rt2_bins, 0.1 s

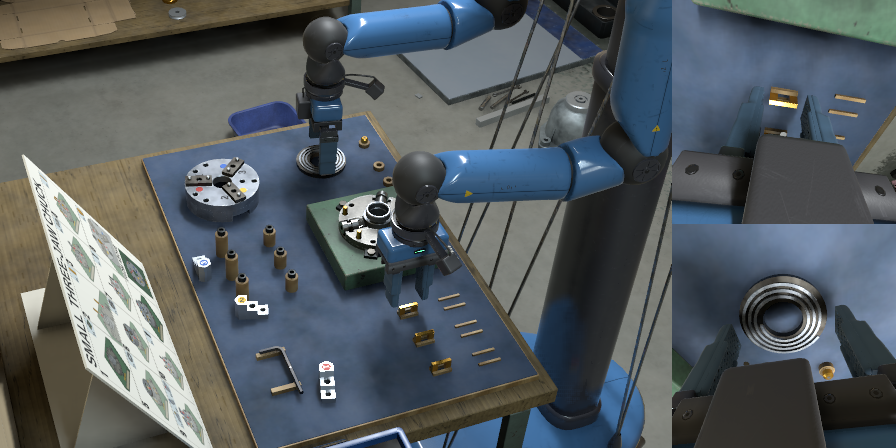R 362 -206 44, 0 0 -100, -18 -98 0, 94. L 366 177 53, 0 0 -100, -100 0 0, 38. Base. Camera 933 1249 1250, -29 -69 -66, -93 35 4

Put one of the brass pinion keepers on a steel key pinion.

0 128 128 128 128 128 128 0 128 128 125 128 128 128 151 128 128 128
